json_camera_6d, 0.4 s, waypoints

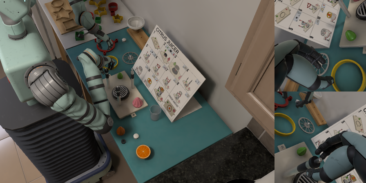R -155 -109 1365, 1 57 82, 65 -63 43, 32, tips 13 17 104, 18 61 106, 3 61 105. L -181 -244 1504, 0 59 80, -98 -16 12, 28, tips 13 -19 104, 18 -59 105, 3 -59 105. Base. Camera 1999, -1 -59 -81
{"right": {"position": [-0.155, -0.109, 1.365], "rotation": [-0.756, -0.530, 0.383, 0.654, -0.626, 0.425], "gripper": 0.032, "thumb": [0.013, 0.017, 0.104], "index": [0.018, 0.061, 0.106], "middle": [0.003, 0.061, 0.105]}, "left": {"position": [-0.181, -0.244, 1.504], "rotation": [-0.196, 0.789, -0.583, -0.981, -0.156, 0.119], "gripper": 0.028, "thumb": [0.013, -0.019, 0.104], "index": [0.018, -0.059, 0.105], "middle": [0.003, -0.059, 0.105]}, "base": [0.000, 0.000, 0.000]}

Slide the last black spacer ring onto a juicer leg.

{"right": {"position": [-0.153, -0.133, 1.316], "rotation": [-0.866, -0.406, 0.291, 0.500, -0.712, 0.493], "gripper": 0.032, "thumb": [0.013, 0.016, 0.104], "index": [0.018, 0.061, 0.106], "middle": [0.003, 0.061, 0.105]}, "left": {"position": [-0.181, -0.244, 1.504], "rotation": [-0.196, 0.789, -0.582, -0.981, -0.156, 0.118], "gripper": 0.028, "thumb": [0.013, -0.019, 0.104], "index": [0.018, -0.060, 0.105], "middle": [0.003, -0.059, 0.105]}, "base": [0.000, 0.000, 0.000]}
